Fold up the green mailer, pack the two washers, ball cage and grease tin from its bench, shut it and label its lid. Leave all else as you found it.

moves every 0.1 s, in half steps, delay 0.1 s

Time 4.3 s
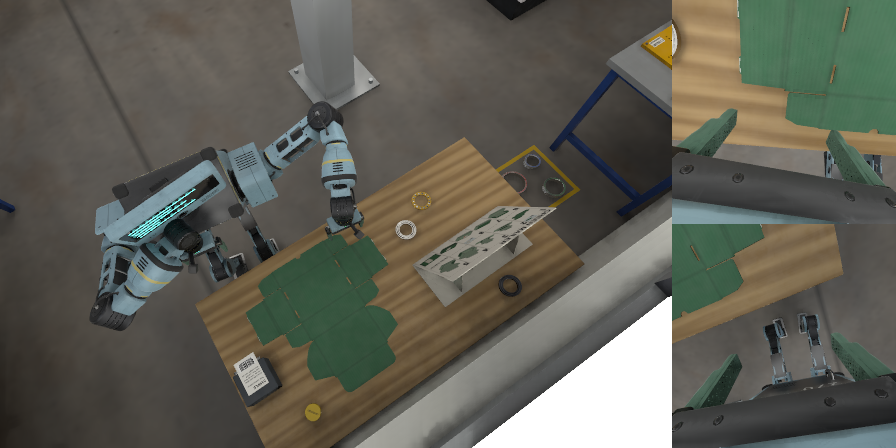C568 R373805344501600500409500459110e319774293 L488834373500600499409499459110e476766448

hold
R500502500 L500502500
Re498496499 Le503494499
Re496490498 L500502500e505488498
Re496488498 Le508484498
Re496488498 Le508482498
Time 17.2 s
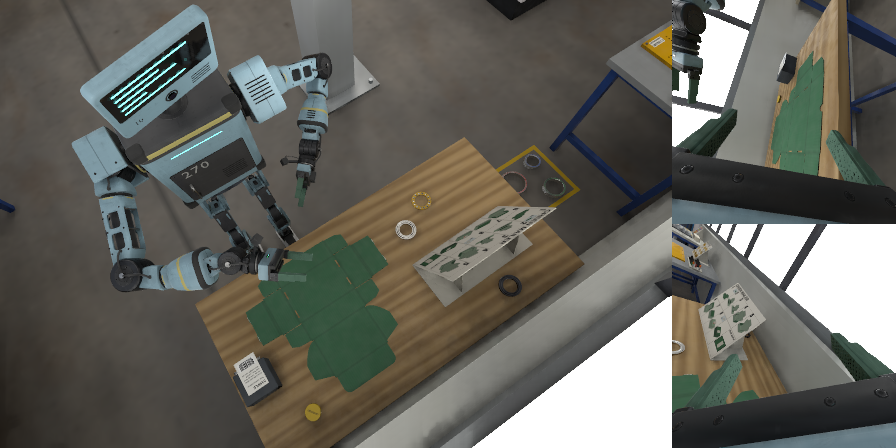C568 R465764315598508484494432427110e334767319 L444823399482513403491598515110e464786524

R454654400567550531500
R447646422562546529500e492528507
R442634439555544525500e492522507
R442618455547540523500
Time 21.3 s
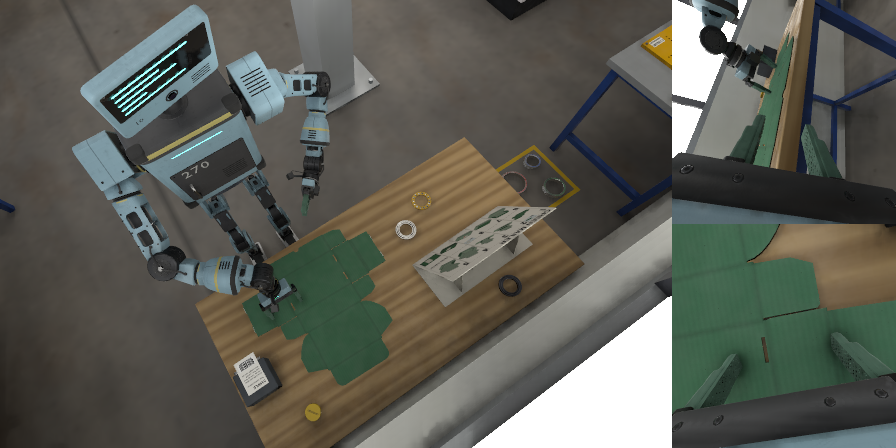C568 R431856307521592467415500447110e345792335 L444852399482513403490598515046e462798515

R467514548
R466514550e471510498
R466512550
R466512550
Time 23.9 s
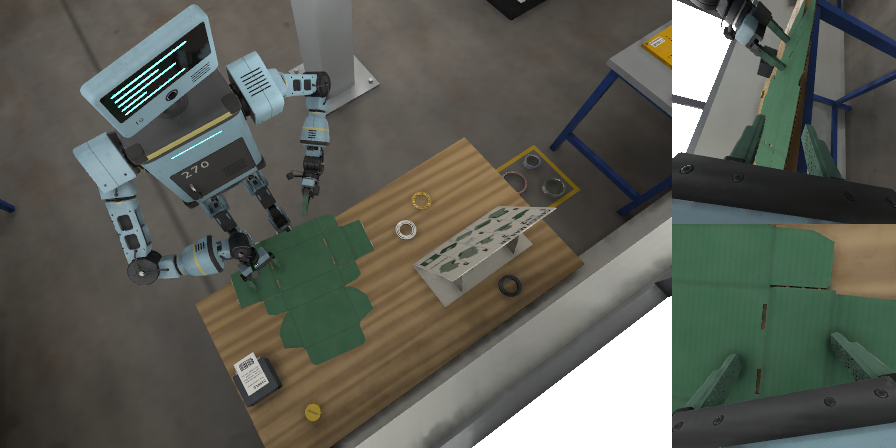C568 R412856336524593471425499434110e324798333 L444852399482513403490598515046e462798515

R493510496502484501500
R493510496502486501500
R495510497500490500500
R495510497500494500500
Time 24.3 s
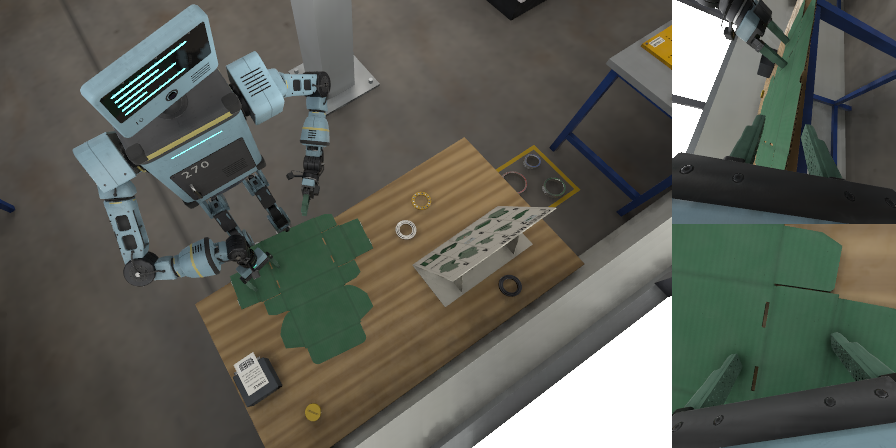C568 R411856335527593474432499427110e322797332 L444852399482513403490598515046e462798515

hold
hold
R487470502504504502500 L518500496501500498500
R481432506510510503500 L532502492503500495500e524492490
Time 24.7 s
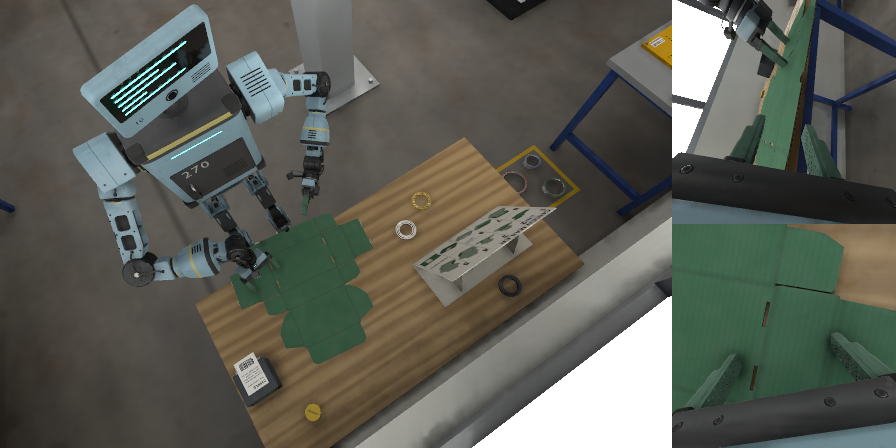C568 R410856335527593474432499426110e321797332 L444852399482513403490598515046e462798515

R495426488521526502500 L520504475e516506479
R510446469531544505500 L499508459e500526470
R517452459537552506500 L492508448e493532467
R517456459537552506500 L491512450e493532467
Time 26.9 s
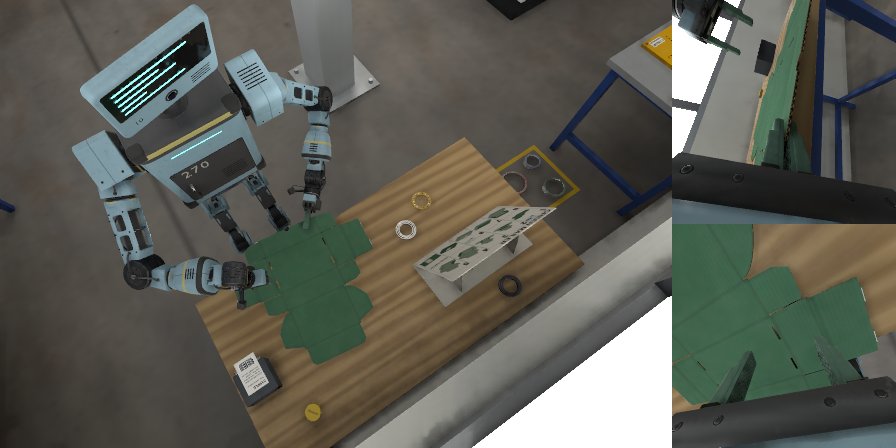C568 R414831323515599507403516484065e329789327 L446854383482514403492598516003e463806503

R500500500
hold
R483494493506506494500 L501500498506500501500
R455488483517518484500 L497496496517500507500
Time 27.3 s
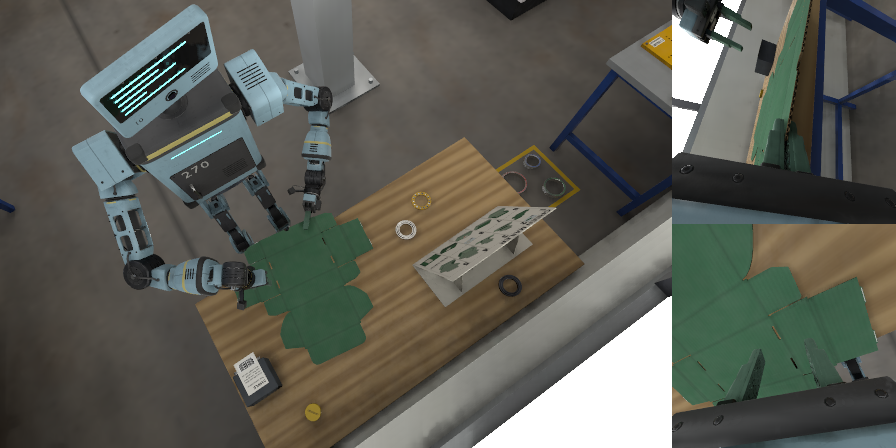C568 R414831323516598507403517485050e329789327 L446854383482514403492598516003e463806503

R433482473526526477500e396506494 L496490491535498514500
R429476467527526476500 L492482485553498524500
R431470463527526476500 L490480481565500528500
R433466460527528476500 L489482478568502530500
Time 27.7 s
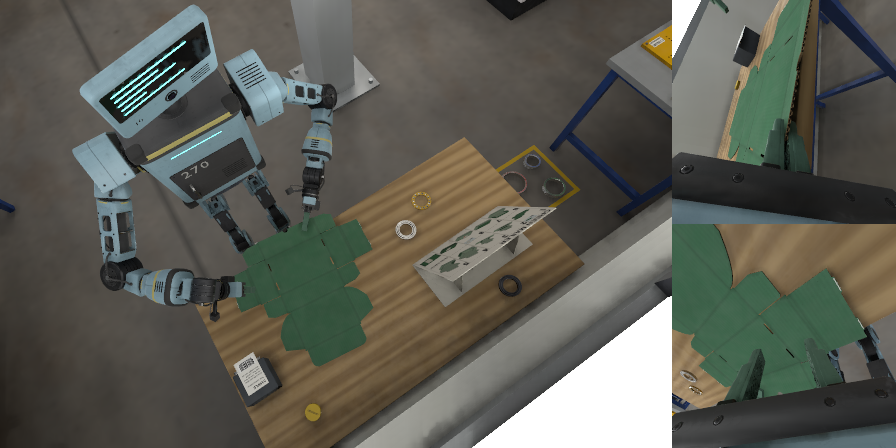C568 R398825316538590521407536511050e304790327 L444850380478543413476584548003e471802501

R431464454527528476500 L488486476568502530500e559490420
R429460451527526476500 L487488473567502531500
R434464453529526479500 L484488471565502530500
R445476464532526487500 L484492466565500530500
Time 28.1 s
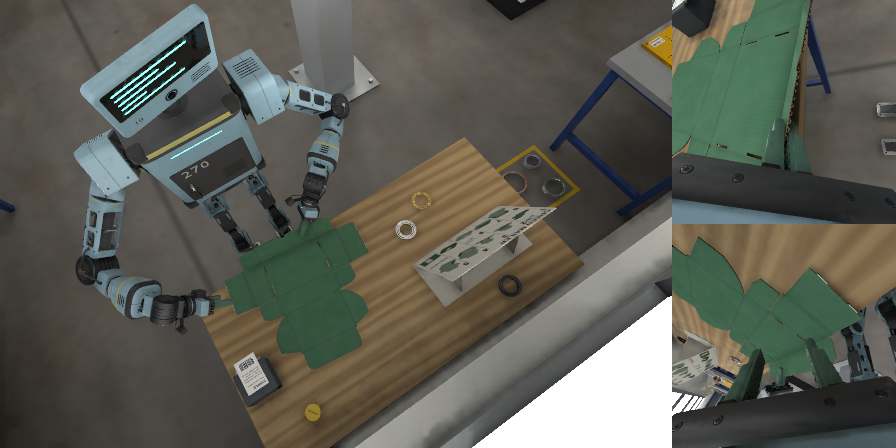C568 R384818307556578528418547534050e289788331 L442847375466571438464551578003e480801487

R463494480534526500500 L485494465565500530500
R481514501539524512500 L488496464565502530500
R491526516541522520500 L488500464565502530500
R494526520542522523500 L489502465565500530500
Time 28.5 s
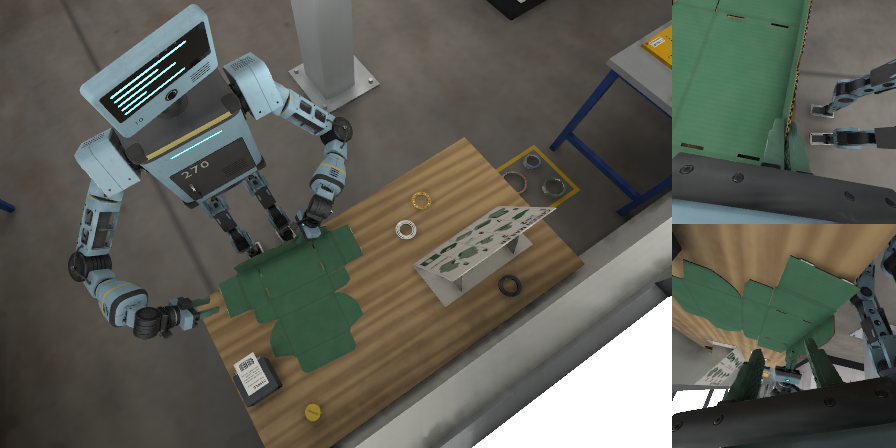C568 R377818305561570537427531561050e283787333 L439846368448582477459499591003e482803461

R495520518541522522500 L492504468562500529500
R498516517536518517500 L495506475554500527500
R500512513534516516500 L495508479549500524500
R502510513535518519500 L498510483543500521500
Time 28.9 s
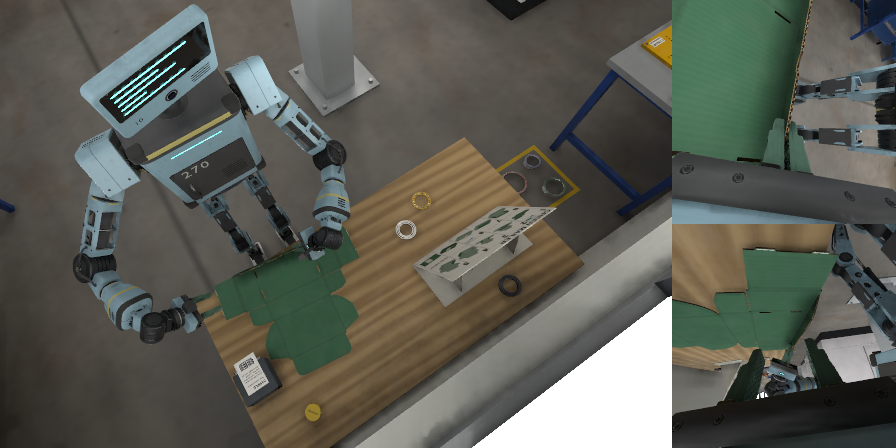C568 R376822309557565550436496577050e287789333 L437848361431570516465448578003e474801429

R502510513537520520500 L500510487540500519500
R504508514539522521500 L502508492528500515500
R508506511541522520500 L499504497516500509500
R509504509540520519500 L500498504496500498500
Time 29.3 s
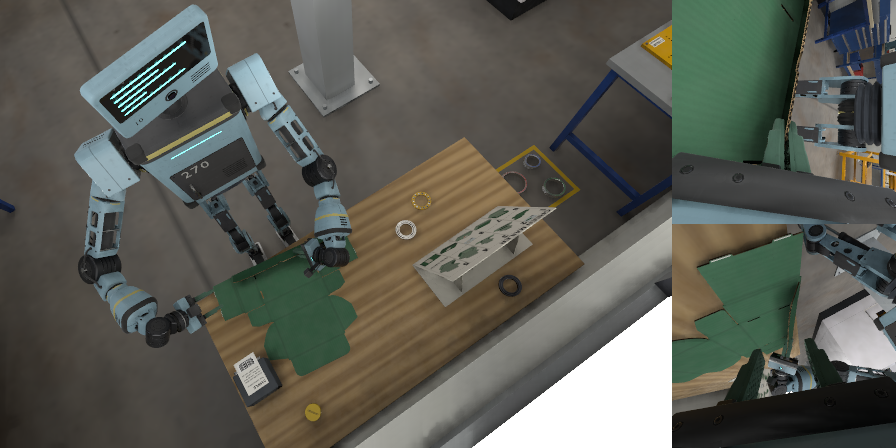C568 R377824311556558559450468580050e289791332 L438849359424558530471429565003e467797417

R508504506533518518500 L499490511480502491500
R509502505532516517500 L499484518469502490500
R512502502536518517500 L499474527464502490500
R515502501541522520500 L498464533460502490500
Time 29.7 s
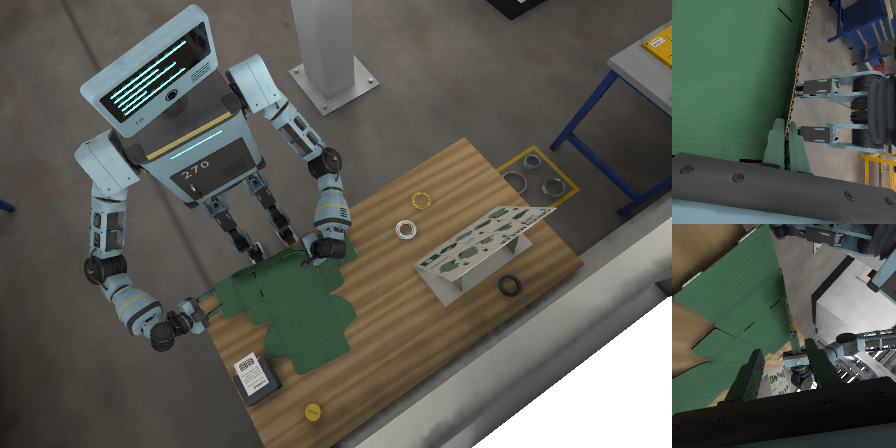C568 R379824312558549566467440573050e293792332 L437846362429567520468443576003e472800426

R517500498542522523500 L500456538458502493500
R519500494541522522500 L501454544461502497500
R521500491541524520500 L501452544461502497500
R521500486543524521500 L501450544462500495500
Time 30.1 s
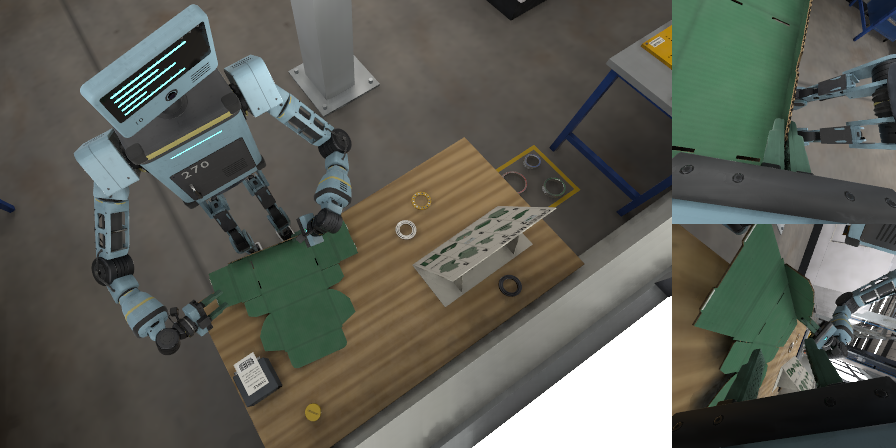C568 R384824311563534569492413550050e299794332 L438835372433574495466476591003e482802452

R523502483542522523500 L501452544462498495500
R526504482542522523500 L502458542461498497500
R526504477543522521500 L501464537462498495500
R527508478540522519500e529498493 L502470530463496494500
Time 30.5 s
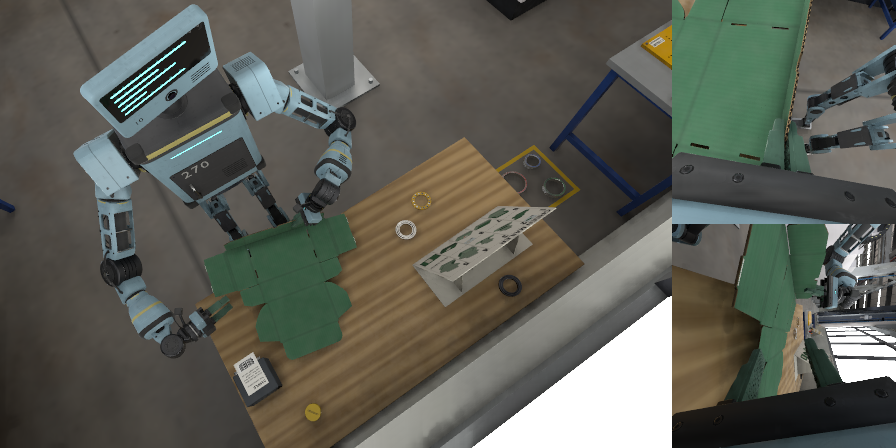C568 R389825307570522568513402517050e307795331 L438826381436572471464505593003e486798473

R533524493530516516500e525500495 L500478521476498498500
R536536510519510510500e527506501 L501486512490500502500
R524526511509506505500
hold
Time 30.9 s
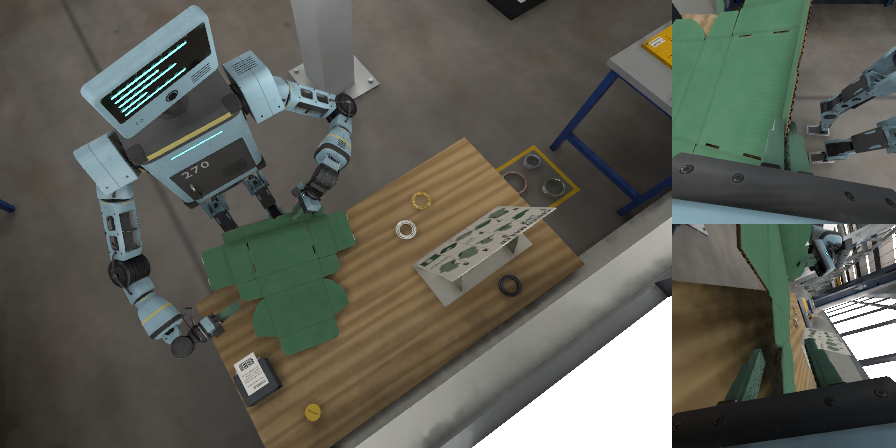C568 R395830307574517565522402499050e311796331 L438822384437568462463516591003e487796480

L500500500
hold
hold
hold
R514504512510502503500e503486490
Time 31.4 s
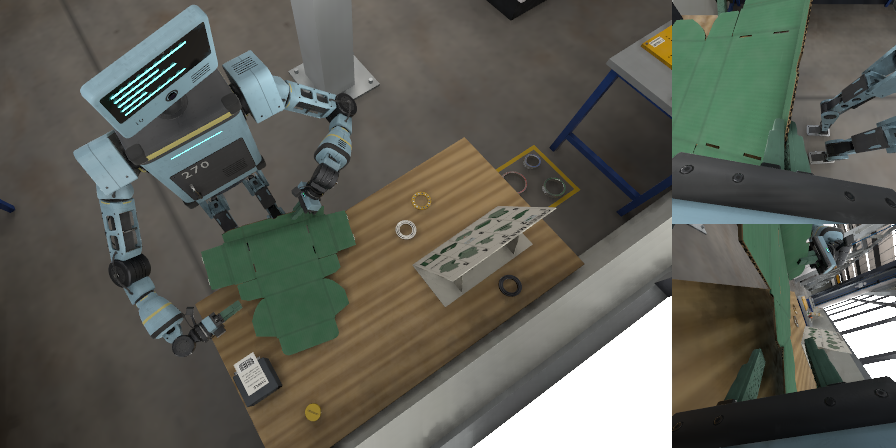C568 R396830307575517564522403500050e311796331 L439822384437568462463516591003e487796480

R527510526521504507500e505476482
R531510528523504508500e509478484
R535512532513504505500e508492493
R544506537e509500500
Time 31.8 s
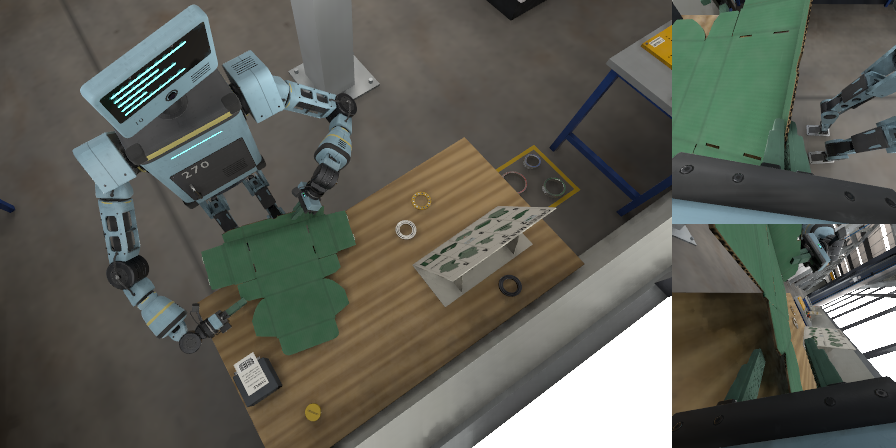C568 R400832311576512564526404487050e313793328 L439822384437568463463516591003e487796480

R545506540e512506504
R542506536e514506503
R534506530
R525502520
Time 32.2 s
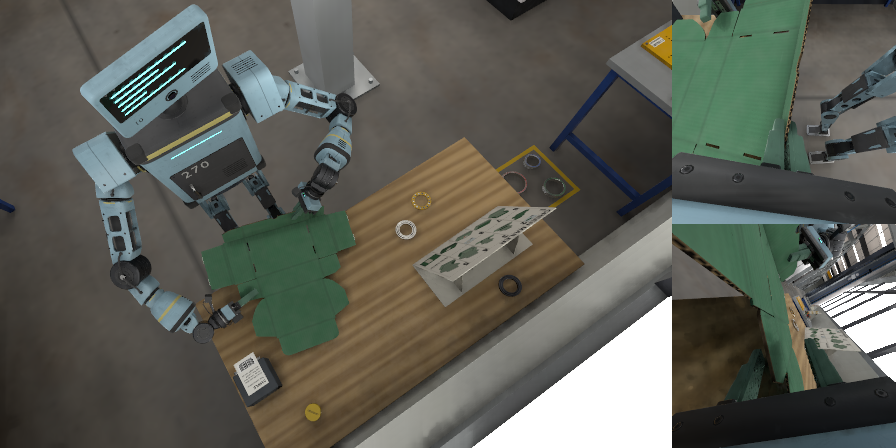C568 R410834319576511564526405485050e315793329 L439822384437568462463516591003e487796480

R512502511
hold
hold
R500500500500500500460
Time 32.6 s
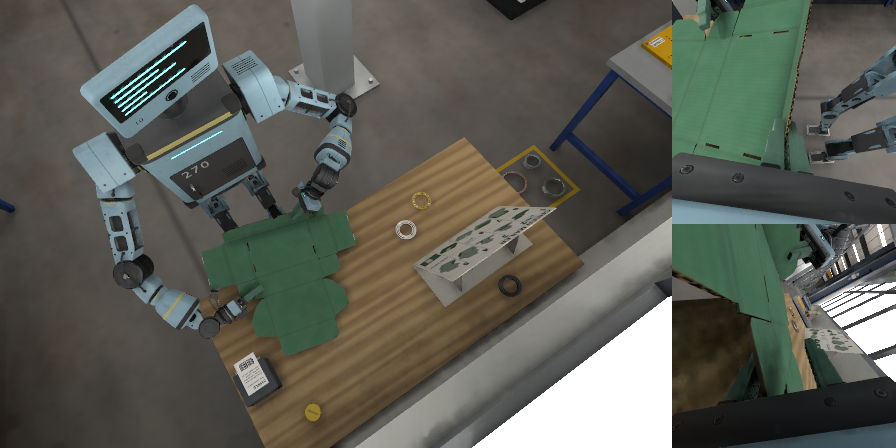C568 R413834322576511564526405485050e317794329 L439822384437568462463516591003e487796480

R500500500500500500460
R500500500500500500460
R500500500500500500473
hold
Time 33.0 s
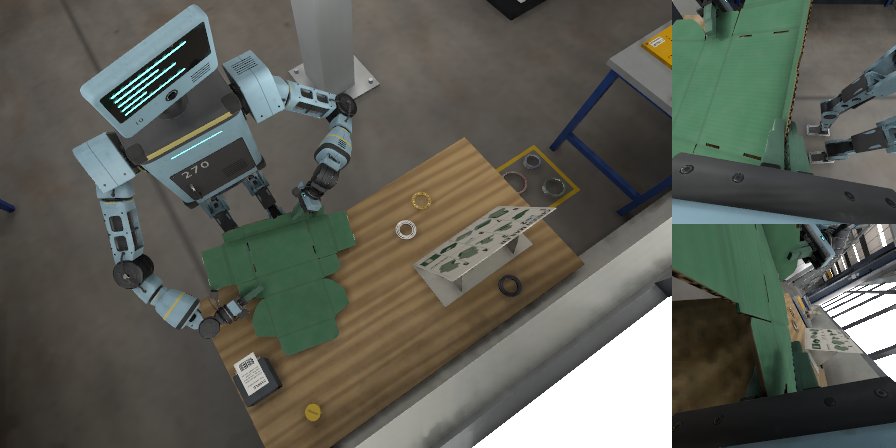C568 R413834322576511564526405485013e316794329 L439822384437568462463516591003e487796480

hold
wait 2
L500500500500500500515
L500500500500500500511
hold
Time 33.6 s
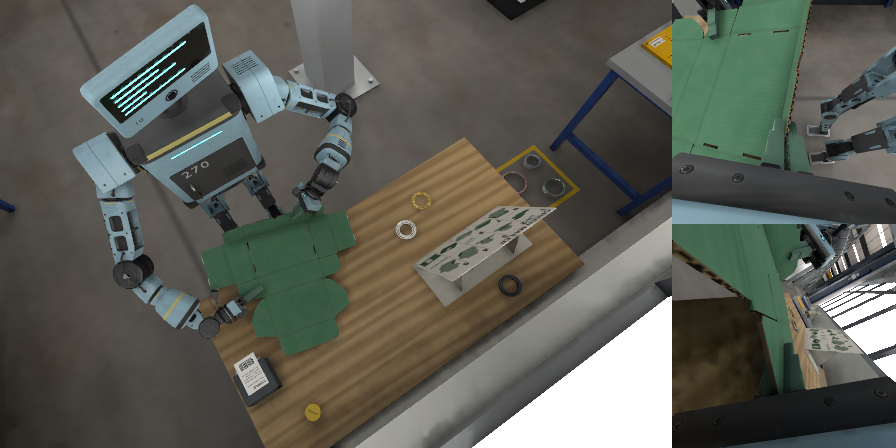C568 R413834322576511564526405486002e316794329 L439822384437568462462516591015e487796481

hold
L505494503
L522474514
L537458524
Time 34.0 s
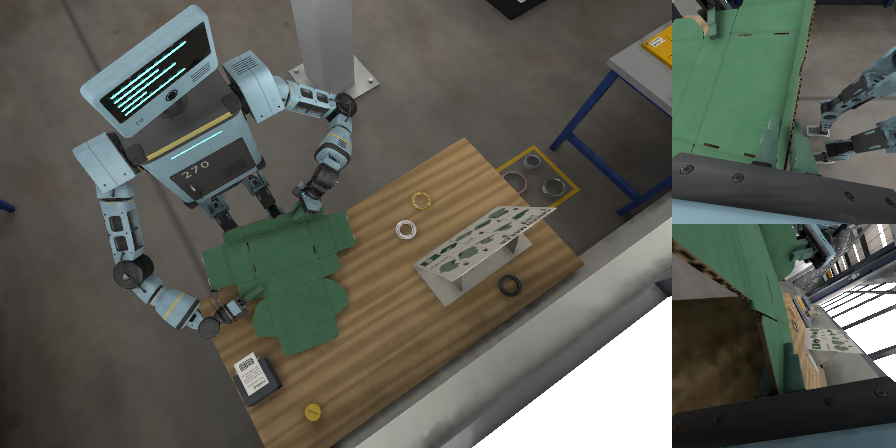C568 R413834322576511564526405486002e316794329 L440821385437568462462516591014e488794482

L542452527
R500500500496498498500 L536462517502494501500
R502498496482494488500 L511488492506476501500
R506498494466492479500 L490514472511462501500
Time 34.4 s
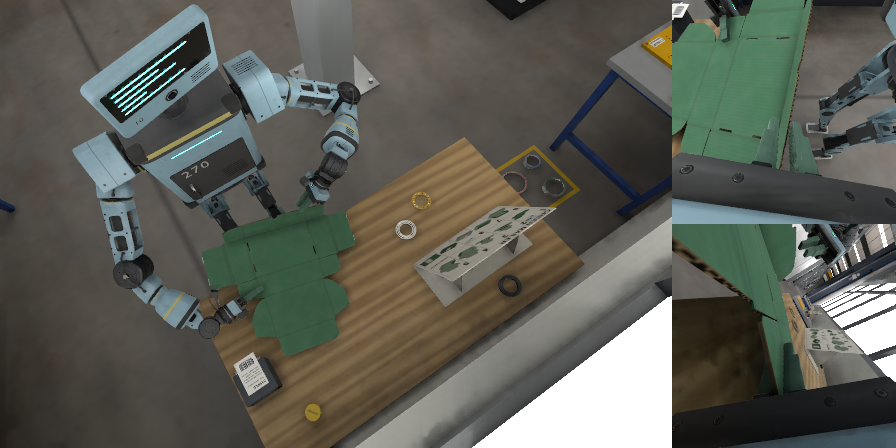C568 R413834322576512564526404487002e317794329 L447813389438568461461516591014e491787486

R506500492461492475500 L484524466513456500500
R507502490461492475500 L487526468513454500500
R510506490460490474500 L490526472512454499500
R514508487458490473500 L492526477512454499500
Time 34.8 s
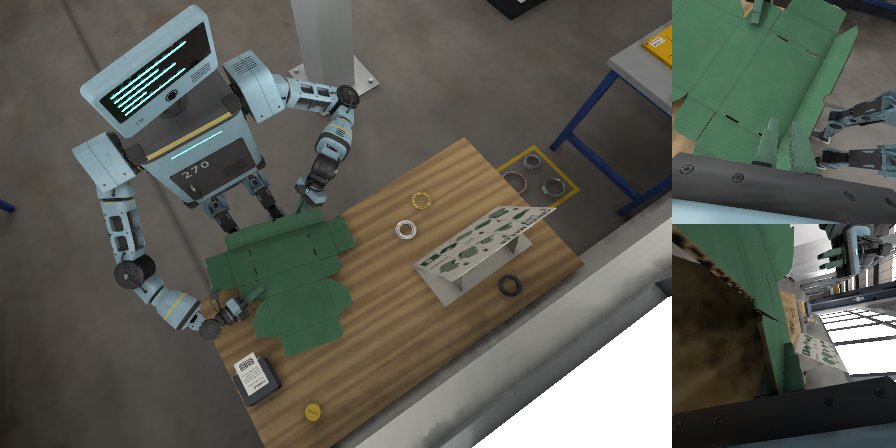C568 R415834320574518564507402520002e320793329 L445817382454573449431506572014e488793483

R512512486455490474500 L492528482512454502500
R510514485453492473500 L493528487512454502500
R509518484453492473500 L493528492512454499500
R505520482452492472500 L494528494512454499500
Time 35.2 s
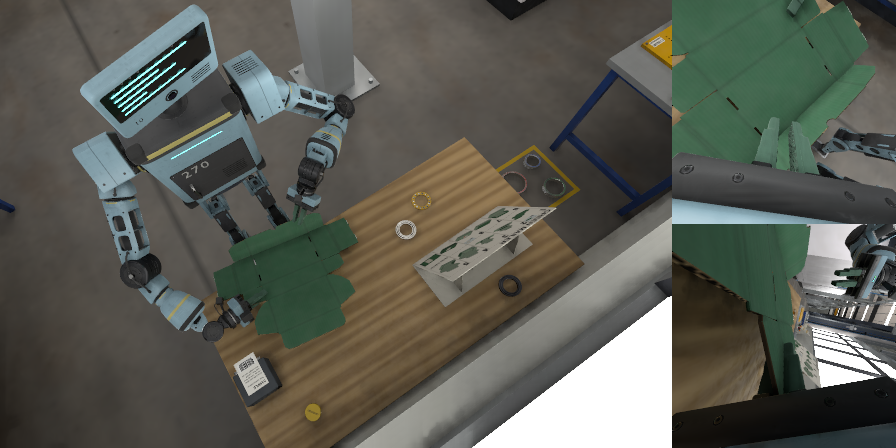C568 R417837317574524563484416551002e324794330 L443823378472577443410500544014e482801480

R498522478451490474500 L494528499513456500500
R488524476450490475500 L495526504513456500500
R482522474450490475500 L493528510513454500500
R477520472451490476500 L491528513512454499500
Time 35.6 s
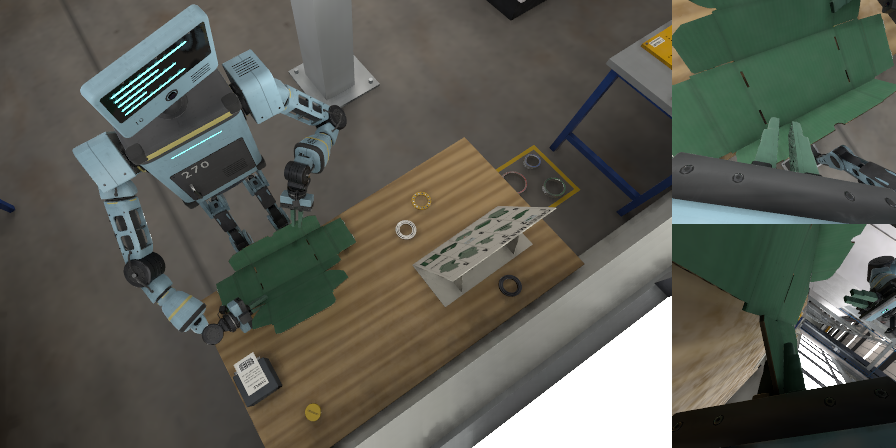C568 R417840313576528559466439572003e325795331 L442829378488582444401497516014e475808477

R472520471456492476500 L489526517512454499500
R470518475458492477500 L489526521513456500500
R470516479461492479500 L487526525513456500500
R474512486465492481500 L483526527513454500500
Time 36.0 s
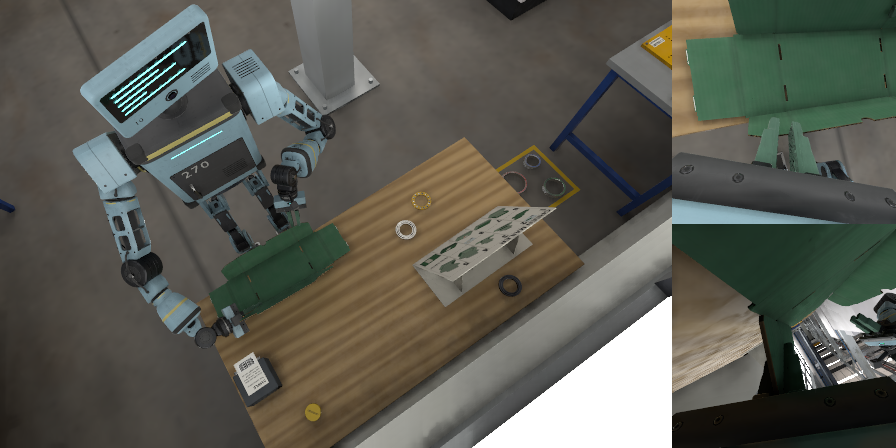C568 R411844307578532554453473584002e321796331 L439835381506587451402496480014e464817474

R480510491468494483500 L479526532513456500500
R487504495475496487500 L480520528512462499500
R494502499485498494500 L489510517507478499500
hold
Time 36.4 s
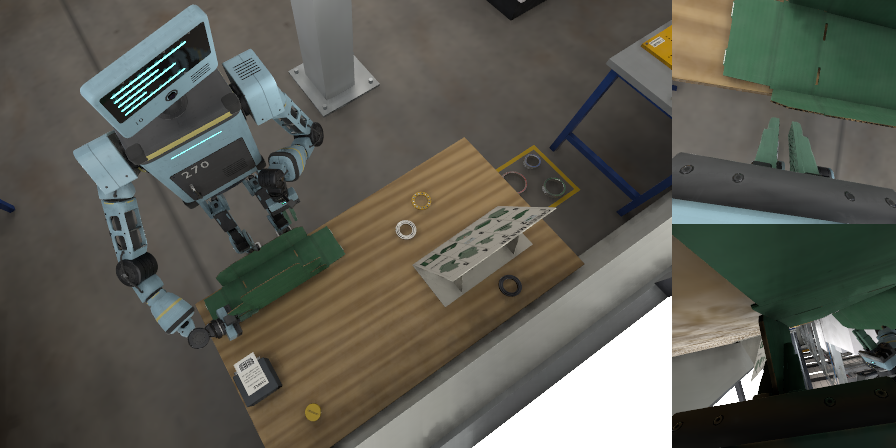C568 R406846305580533550448498585002e316798332 L436840388520591464414499449014e452823473

hold
R500502500
L500500500
L501510498496500498500
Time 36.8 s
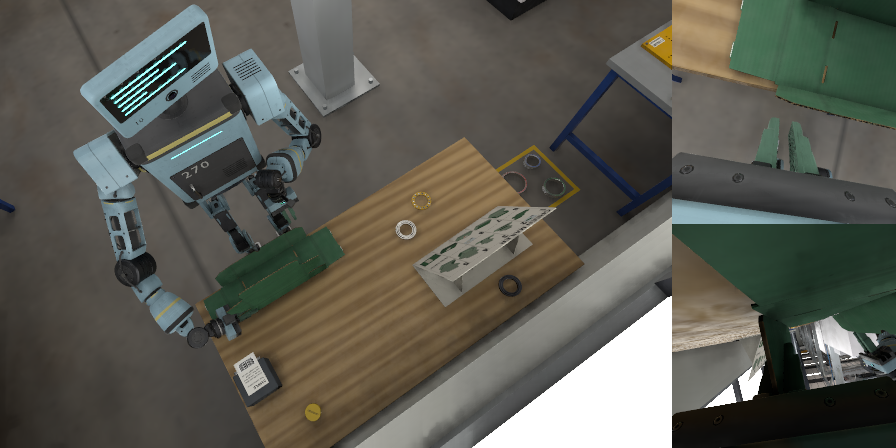C568 R406846305580534549447500585002e315798332 L435840388521592466415499447014e451823472

L507540490492502494500
L517558482489502492500
L528542465489500494500
L533514452493500496500
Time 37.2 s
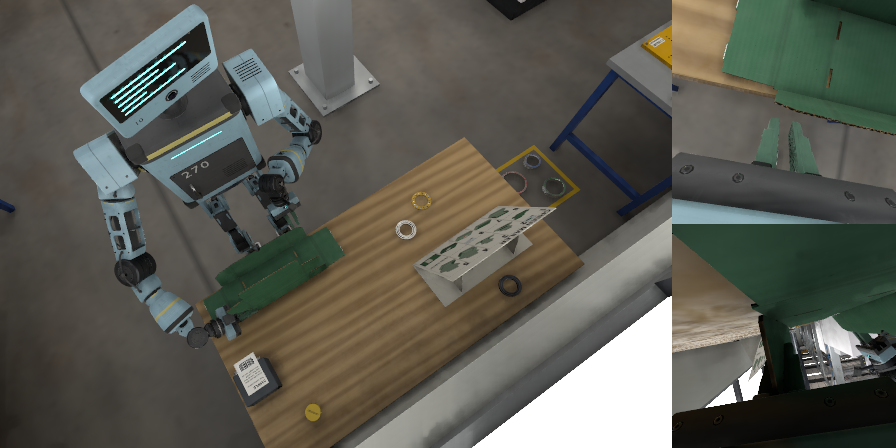C568 R406846305580534549448500585002e315798332 L438849385525588460415500447014e451822476

L533490452
L525478454
L510474447
L495472438
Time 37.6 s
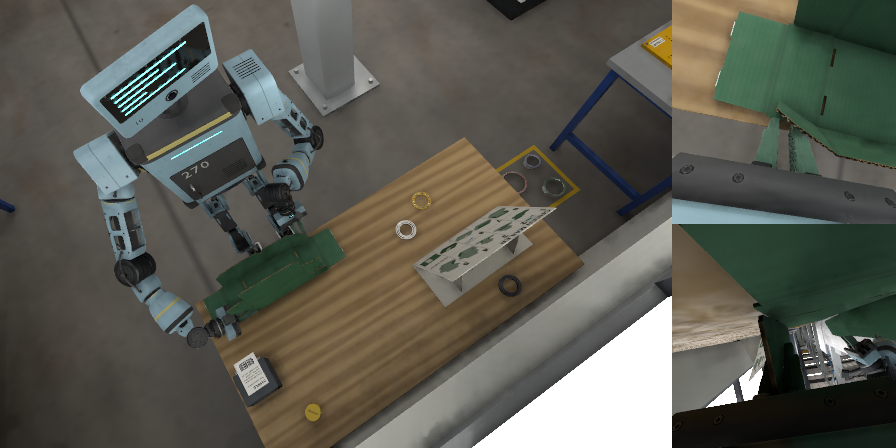C568 R406846305580534549448501585002e315798332 L444846374526587458415500447013e453822469

L476476439
L459484446
L447496458
L442504473
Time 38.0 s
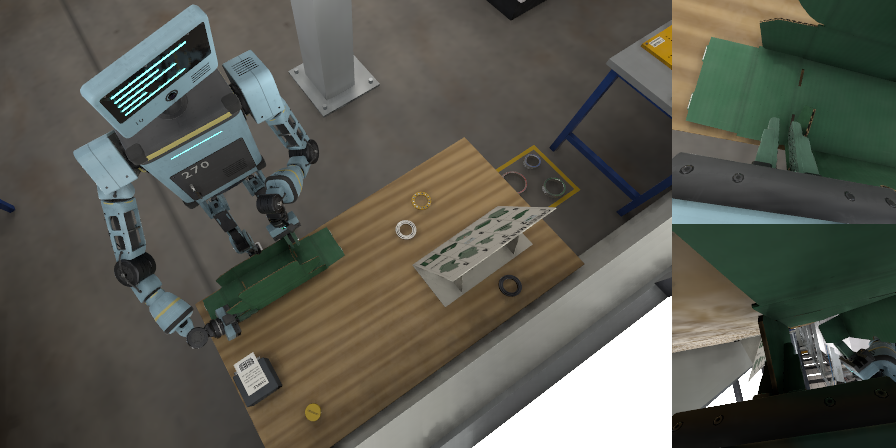C568 R406846305580534549447501585002e315798332 L437842362526587458415500447013e449824454

L442512489e473506483
L446518503
L457520513
L468518517
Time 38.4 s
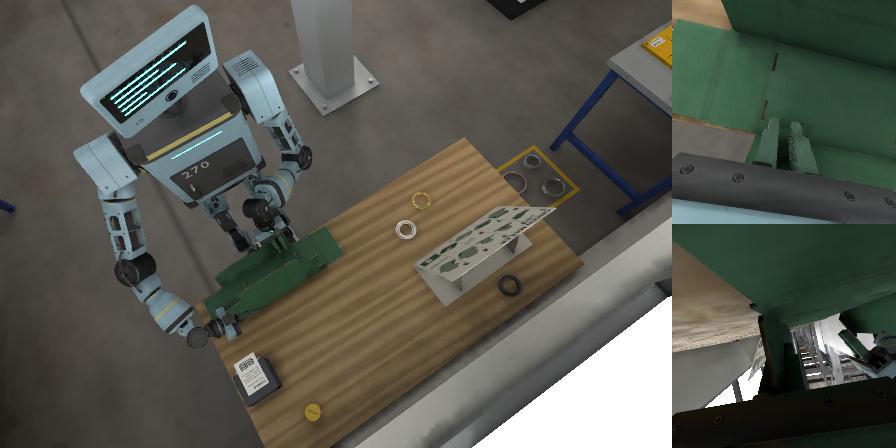C568 R406846305580534550447500585002e315798332 L424845361526587458415500448013e440825450

L479512514
L496498507
L527464496
L554432488
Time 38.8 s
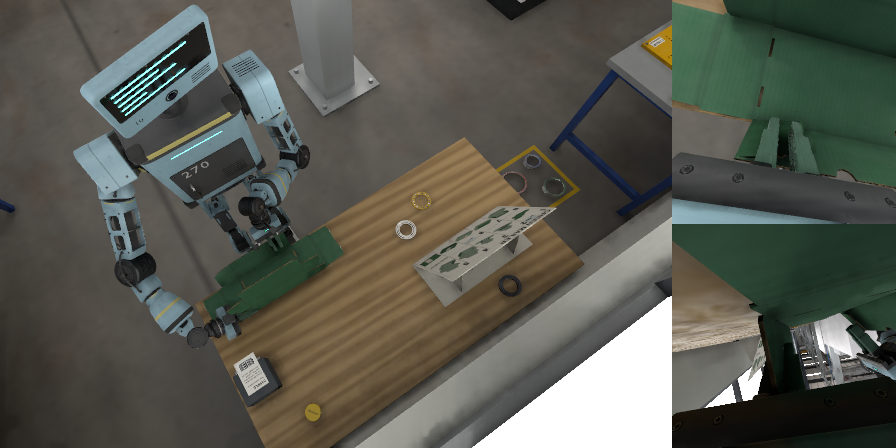C568 R406846305580534550447500585002e315798332 L424843362526587458415500447013e440825451

L562414486
L562422490501500507500
L564462498503504529500
L569500503502506547500
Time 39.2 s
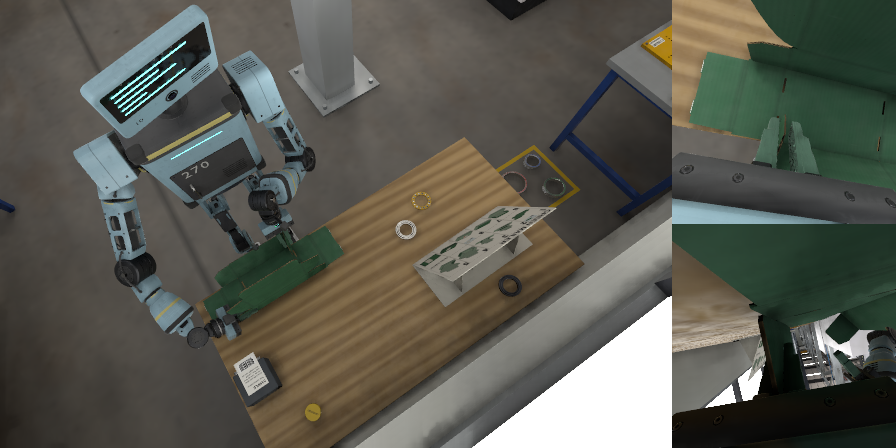C568 R406846305580534550447500585002e315798332 L438829360517589459414492449014e447823446

L572514505502506551500e535494528
L571516504501506553500
L567518497498506551500
L566526492494506549500
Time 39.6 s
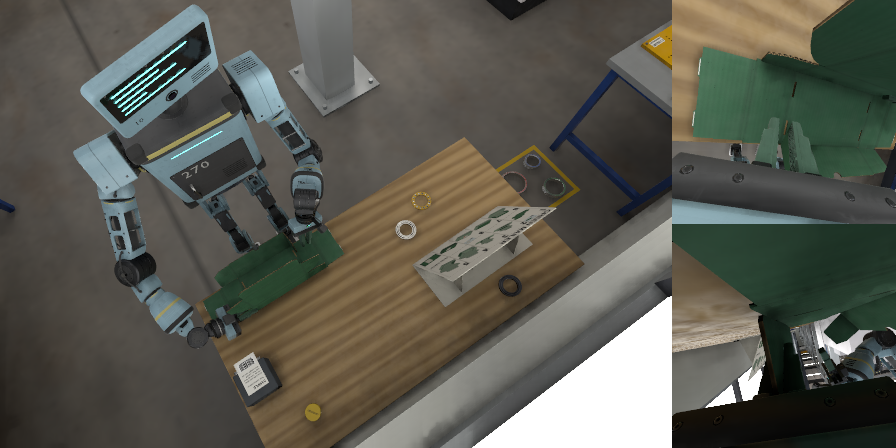C568 R406846305580534549447500585002e315798332 L454833360479589460421460453014e454821450

L567536481489506546500
L566544474485506542500
L563544472485504537500
L558540472487504534500
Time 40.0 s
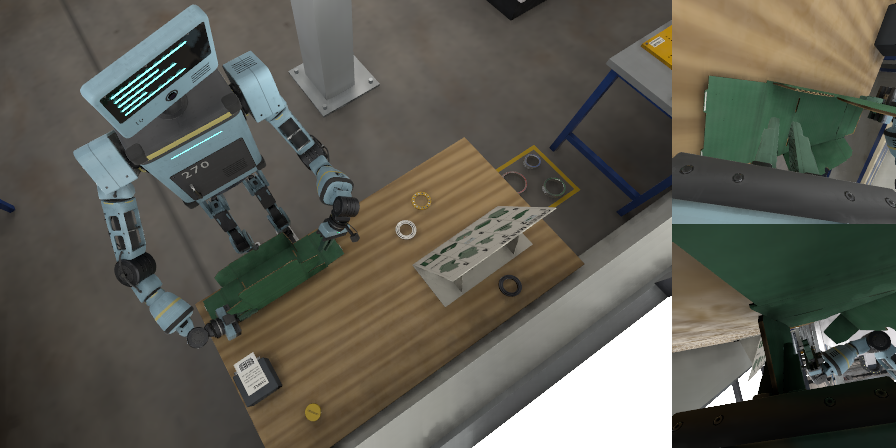C568 R406846305580534549447500585002e315798332 L467840356452575455435435461014e458819448

L547534455491504525500
L537532436495502513500
L506526433499502506500
L463518446
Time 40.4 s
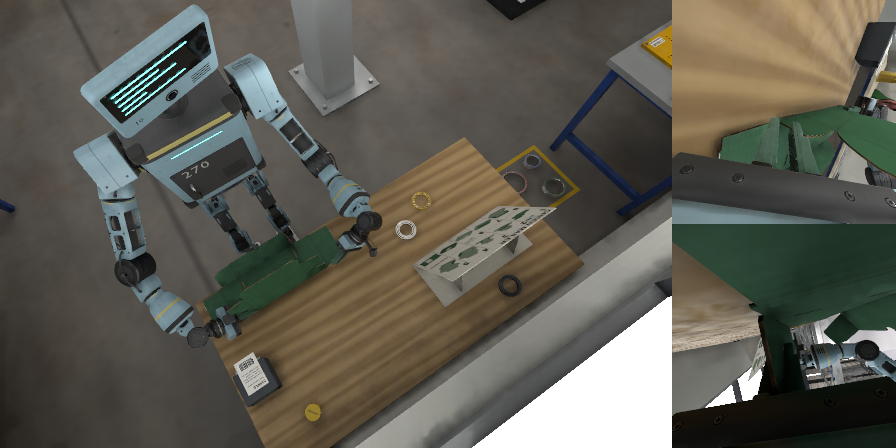C568 R406846305580534550447500585002e315798332 L475848343438563453446422467014e464810432

L442510473499496493500
L446504512496488486500
L454500535493482483500
L453500541490480481500
